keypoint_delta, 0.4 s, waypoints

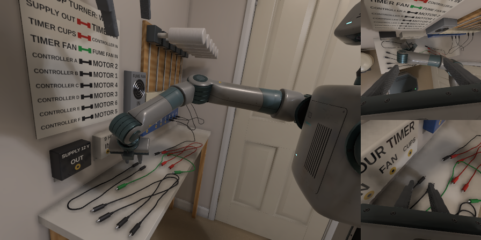R -157 351 612, -7 75 65, 99 0 11, 40. L -123 -111 413, 0 85 52, 29 -50 81, 128. Base. Camera 403, 3 25 97, 99 -10 0

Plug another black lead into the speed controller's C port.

R496525537 L500500500 B500500500
